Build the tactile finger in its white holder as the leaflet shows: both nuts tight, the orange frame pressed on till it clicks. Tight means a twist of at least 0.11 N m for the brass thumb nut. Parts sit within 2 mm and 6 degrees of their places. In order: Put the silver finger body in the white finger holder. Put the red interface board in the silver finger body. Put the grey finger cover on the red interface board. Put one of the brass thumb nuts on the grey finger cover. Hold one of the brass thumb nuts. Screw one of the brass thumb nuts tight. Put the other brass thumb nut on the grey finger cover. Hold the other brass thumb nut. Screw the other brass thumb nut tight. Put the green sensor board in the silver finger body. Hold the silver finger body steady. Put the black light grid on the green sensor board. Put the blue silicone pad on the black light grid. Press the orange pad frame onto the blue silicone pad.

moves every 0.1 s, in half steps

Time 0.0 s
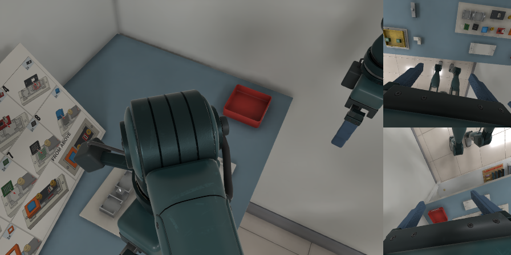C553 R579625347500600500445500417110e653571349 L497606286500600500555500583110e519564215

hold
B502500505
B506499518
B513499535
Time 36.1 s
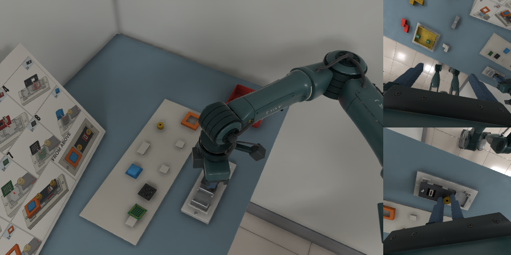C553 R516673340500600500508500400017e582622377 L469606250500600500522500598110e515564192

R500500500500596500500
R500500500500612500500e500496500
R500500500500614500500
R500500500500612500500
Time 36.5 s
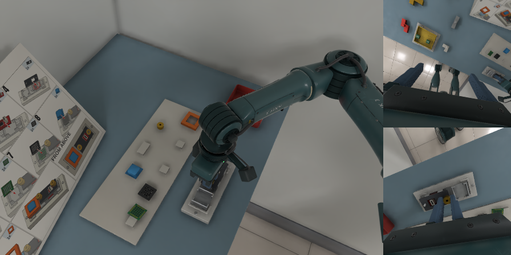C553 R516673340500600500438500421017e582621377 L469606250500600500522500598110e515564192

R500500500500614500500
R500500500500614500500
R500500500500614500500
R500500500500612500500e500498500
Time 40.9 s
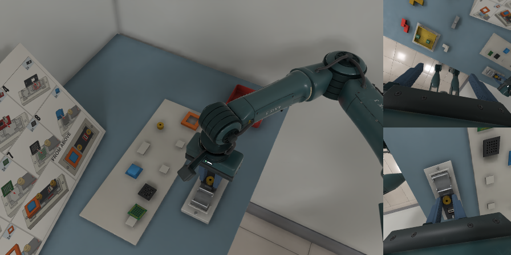C553 R516673340500600500408500540025e582622377 L469606250500600500522500598110e515563192

R500502500500388500500
R500500500500388500500
R500500500500386500500e501492502
R500500500500384500500
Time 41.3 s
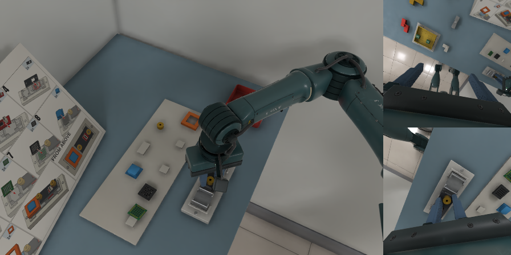C553 R516673340500600501408500460025e582622377 L469606250500600500522500598110e515564192

R500500500500386500500
R500500500500388500500
R500500500500386500500
R500500500500388500500
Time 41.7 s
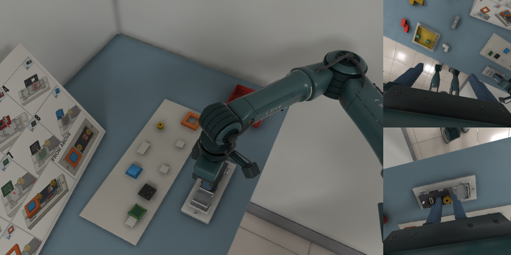C553 R516673340500600500467500405025e582621377 L469606250500600500522500598110e515564192

R500500500500394500475
R500500500500444500500
R500500500500504500500
R500500500500560500500
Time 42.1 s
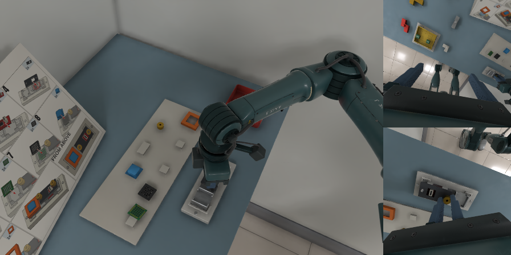C553 R516673340500600500508500400017e582622377 L469606250500600500522500598110e515564192

R500500500500596500500e501492502
R500500500500612500500
R500500500500614500500
R500500500500614500500
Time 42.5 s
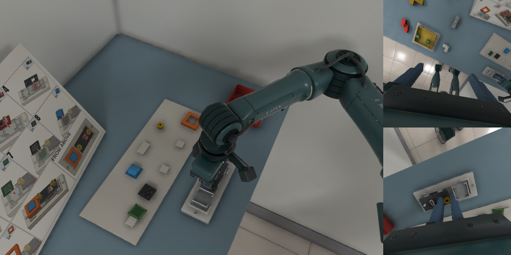C553 R516673340500600500446500416017e582621377 L469606250500600500522500598110e515564192

R500500500500614500500
R499500498500614500500
R499500498500612500500
R500500500500614500500
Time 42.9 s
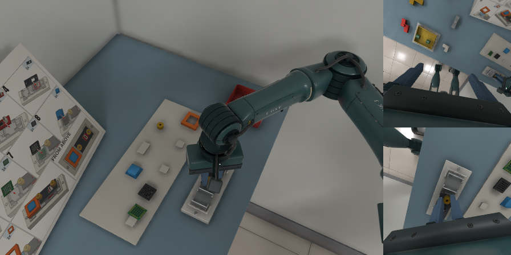C553 R516673340500600501400500492017e582622377 L469606250500600500522500598110e515564192

R500500500500614500500
R500500500500614500500e500498500
R500500500500614500500
R500500500500614500500
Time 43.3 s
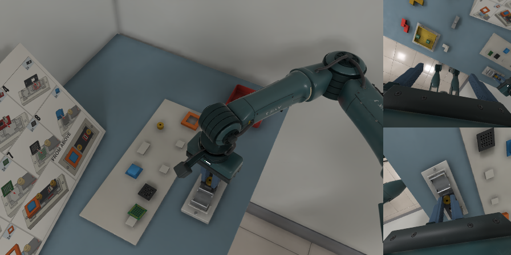C553 R516673340500600501427500568017e582622377 L469606250500600500522500598110e515564192

R498500501500616500500
R498500501500614500500
R498500501500612500500e501492502
R498500501501612502500
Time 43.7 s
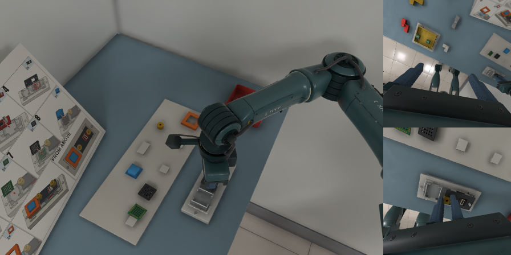C553 R516673339501600500501500600017e581622377 L469606250500600500522500598110e515564192

R498500501501614502500
R498500501500616500500
R498498501500614500500
R500500503501612502500
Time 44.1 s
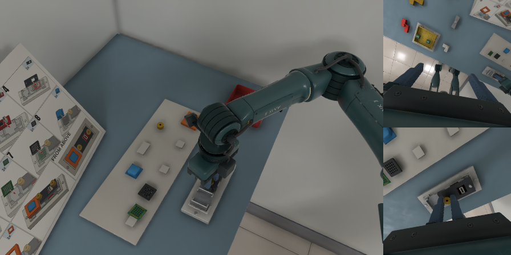C553 R516673339501600500574499567017e581622377 L469606250500600500522500598110e515564192

R500500503501614502500
R498500501500614500500
R498498501500612500500
R498500501500614500500
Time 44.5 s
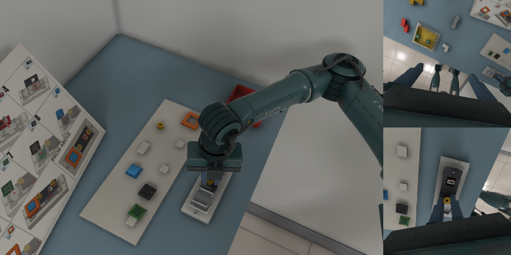C553 R516673340500600500600500501017e582623377 L469606250500600500522500598110e515564192

R500500500501606502500e500492500
R500498500500570500500
R500498500500526500500
hold
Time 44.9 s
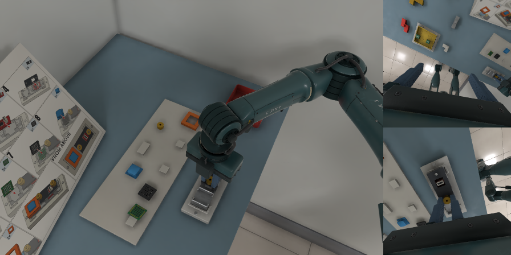C553 R516673340500600500582500443017e582622377 L469606250500600500522500598110e515564192

R500500500
R500500500500498500510
R500500500500486500508
R500500500500468500500
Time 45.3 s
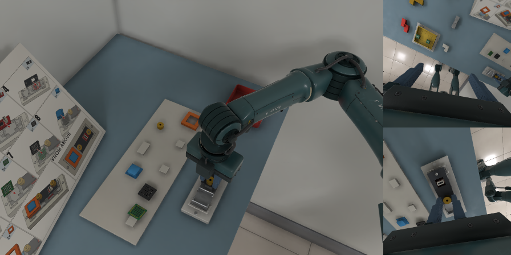C553 R516673340500600500584500446027e582622377 L469606250500600500522500598110e515564192

R500502500500434500500
R500502500500404500500
R500500500500392500500
R500500500500388500500
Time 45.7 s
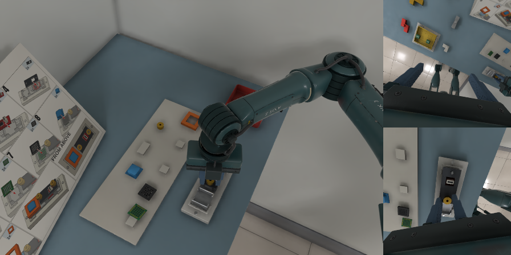C553 R516674340500600500600500505025e582622377 L469606250500600500522500598110e515564192

R500500500500388500500
R500500500498388501500
R500500500498386501500
R500500500501386502500e500496500
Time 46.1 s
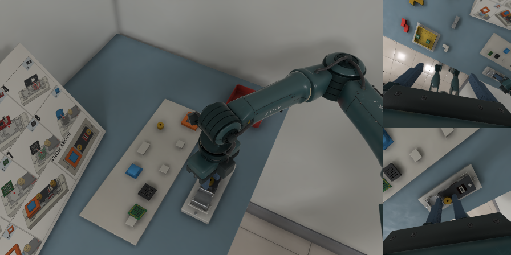C553 R516674340500600500565500576025e582623377 L469606250500600500522500598110e515564192

R500500500501386502500
R500500500500388500500
R500500500500388500500
R500500500500386500500
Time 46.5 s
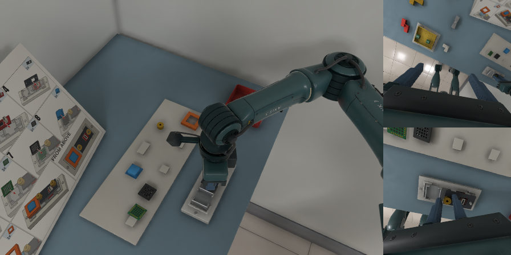C553 R516674340500600500488500599025e582622377 L469606250500600500522500598110e515564192

R500500500500386500500e501492502
R500500500500386500500
R500498500498388501500
R500500500498388501500
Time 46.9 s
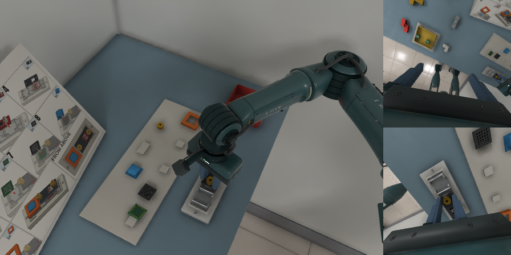C553 R516673340500600500418500557025e582622377 L469606250500600500522500598110e515564192

R500500500500388500500
R500500500500386500500
R500500500500386500500
R500500500500386500500
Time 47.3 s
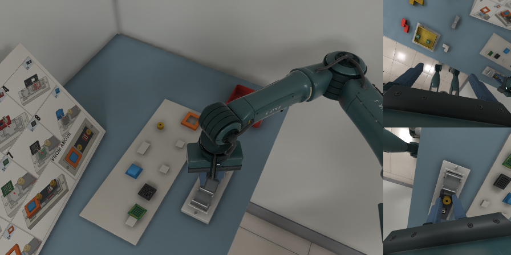C553 R516673340500600500401500490025e582622377 L469606250500600500522500598110e515564192

R500500500500386500500e501492502
R500500500500388500500
R498500501500388500500
R500500500500386500500
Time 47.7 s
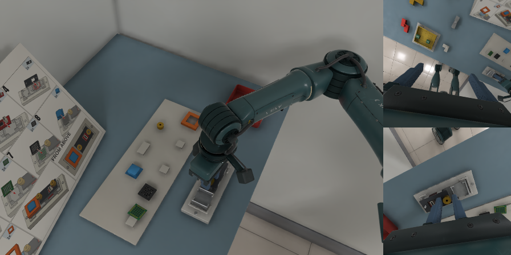C553 R516673340500600500440500420025e582621377 L469606250500600500522500598110e515564192

R500500500500386500500
R500500500500396500475
R500500500500446500500
R500500500500506500500
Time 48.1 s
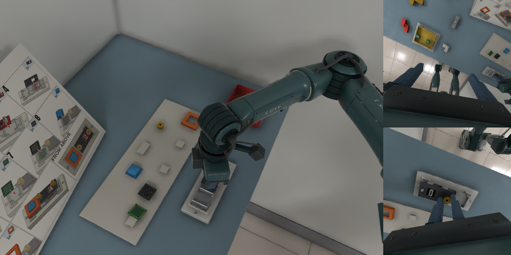C553 R516673340500600500513500401018e582622377 L469606250500600500522500598110e515564192

R500500500500560500500
R500500500500596500500
R500500500500612500500e500496500
R500500500500612500500
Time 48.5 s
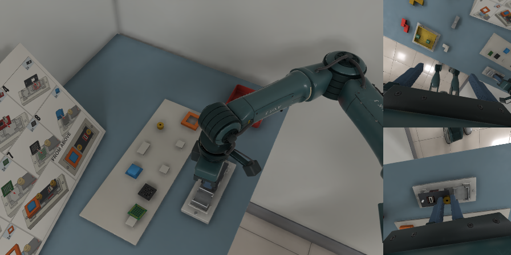C553 R516673340500600500455500411017e582622377 L469606250500600500522500598110e515564192

R500500500500612500500
R500500500500614500500
R500500500500614500500
R500500500500614500500
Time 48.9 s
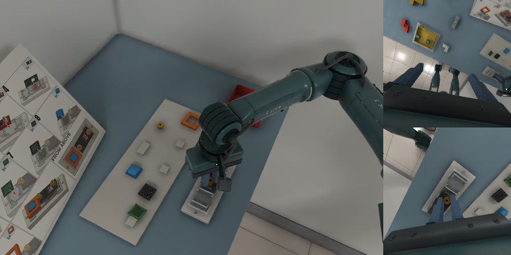C553 R516673340500600500404500473017e582622377 L469606250500600500522500598110e515564192

R500500500500612500500e500498500
R499500498500614500500
R499500498500614500500
R500500500500614500500
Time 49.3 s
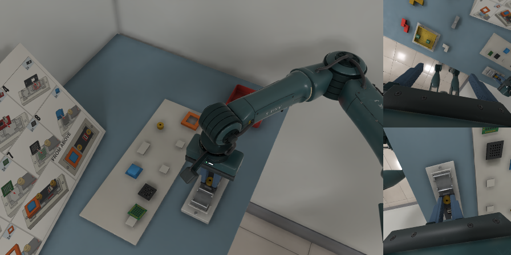C553 R516674340500600500410500543017e582622377 L469606250500600500522500598110e515564192

R500500500500614500500
R498500501500614500500e501494502
R498500501500612500500
R498500501500614500500
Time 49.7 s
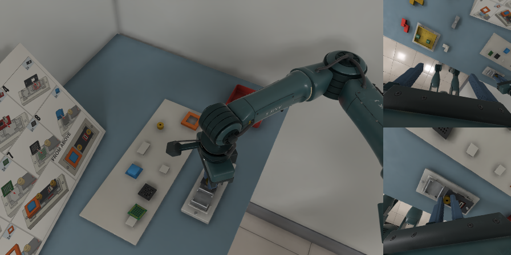C553 R516673339500600500480500598017e582622377 L469606250500600500522500598110e515564192

R498500501500614500500
R498500501500614500500
R498500501500614500500
R500500503500614500500
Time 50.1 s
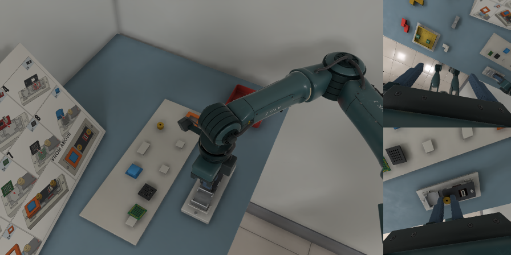C553 R516673339500600500559500581017e582622377 L469606250500600500522500598110e515564192

R500500503500614500500
R500500503501612502500e503498500
R498500501500614500500
R498500501500612500500
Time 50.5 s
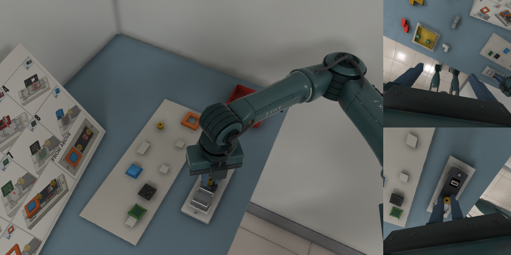C553 R516673340500600500599500512017e582623377 L469606250500600500522500598110e515564192

R498500501500616500500
R498500501500608500500
R498500501500566500500
R500500500500526500500
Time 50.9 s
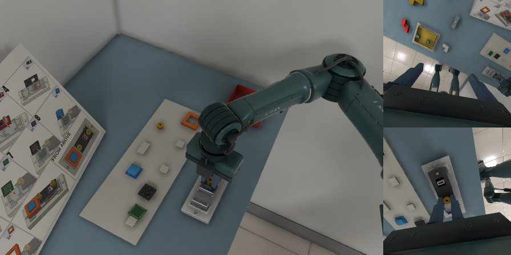C553 R516673340500600500584500445017e582623377 L469606250500600500522500598110e515564192

hold
hold
R500500500500486500510
R500502500500466500508e497492500
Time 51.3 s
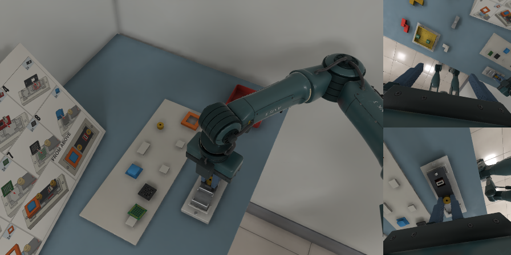C553 R516673340500600500584500446017e582623377 L469606250500600500522500598110e515564192

R500502500500434500500
R500500500500404500500
R500500500500390500500
R500500500500386500500
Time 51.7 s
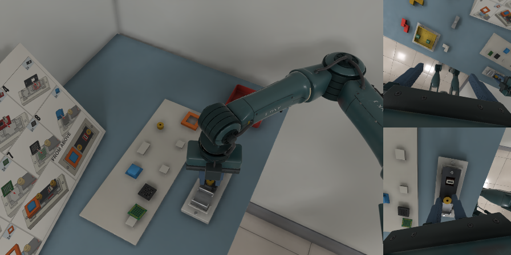C553 R516674340500600500600500504025e582623377 L469606250500600500522500598110e515564192

R500500500500386500500
R500500500498386501500
R500500500498388501500e504492502
R501500502500386500500
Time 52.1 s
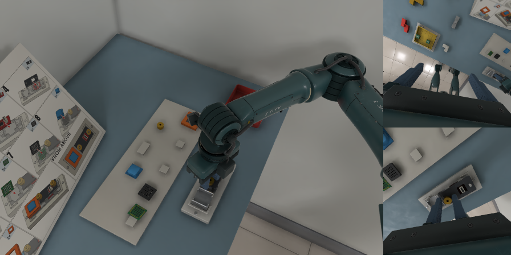C553 R516674340500600500564500577025e582622377 L469606250500600500522500598110e515564192

R500500500501386502500
R500500500500386500500
R500500500500388500500
R500500500498386501500
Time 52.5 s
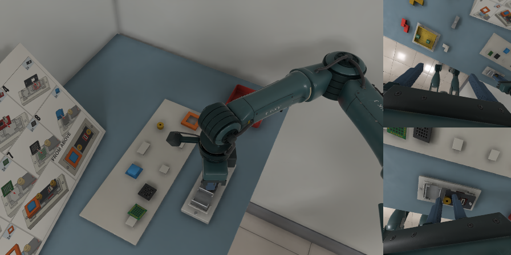C553 R516674340500600500487500599025e582622377 L469606250500600500522500598110e515564192

R500500500498386501500
R500500500500388500500
R499500498500388500500e497496500
R499500498500386500500
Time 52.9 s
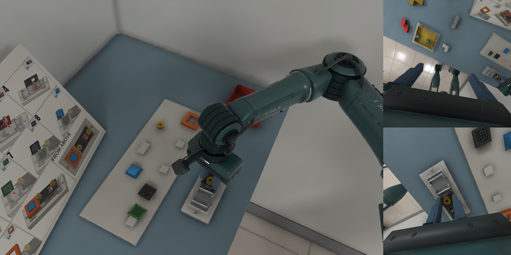C553 R516674340500600500419500558025e582622377 L469606250500600500522500598110e515564192

R500500500501384502500
R501500502500386500500
R500500500500388500500
R500500500500388500500e501492502
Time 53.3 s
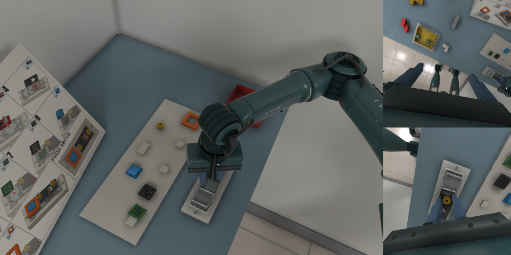C553 R516674340500600500402500479025e582622377 L469606250500600500522500598110e515564192

R500500500500386500500
R500498500500386500500
R500500500500386500500
R500500500500386500500
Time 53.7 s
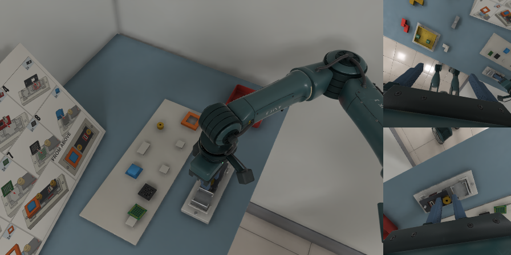C553 R516674340500600501449500414025e582621377 L469606250500600500522500598110e515564192

R500500500500386500500
R500500500500396500500
R500500500500432500500
hold
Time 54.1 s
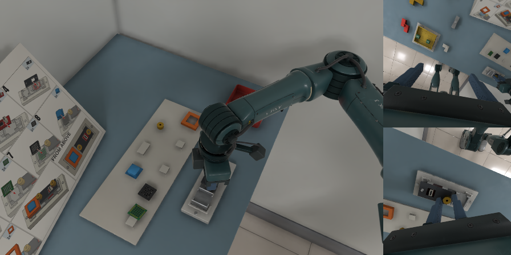C553 R516674340500600500517500401025e582622377 L469606250500600500522500598110e515564192

hold
hold
R500500500500514500475
R500500500500532500500
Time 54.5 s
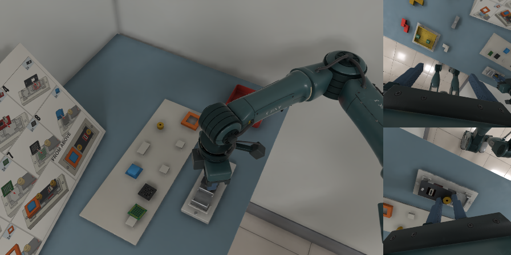C553 R516674340500600500515500401023e582622377 L469606250500600500522500598110e515564192

R500500500500564500500
R500500500500596500500e500496500
R500500500500610500500
R500500500500614500500
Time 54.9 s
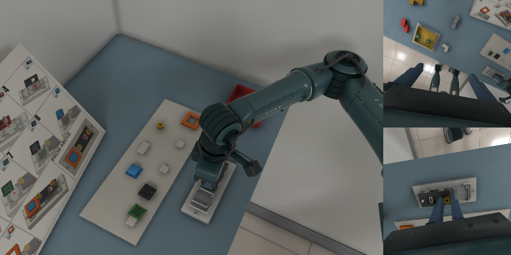C553 R516674340500600500455500411017e582621377 L469606250500600500522500598110e515563192

R500500500500614500500
R500500500500612500500
R500500500500612500500e501494502
R499500498500614500500
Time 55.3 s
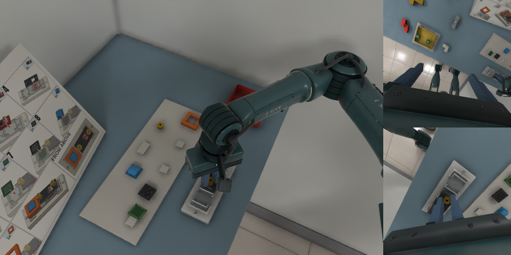C553 R516674340500600501404500473017e582621377 L469606250500600500522500598110e515564192

R499500498500612500500
R500500500500614500500
R500500500500616500500
R500500500500614500500
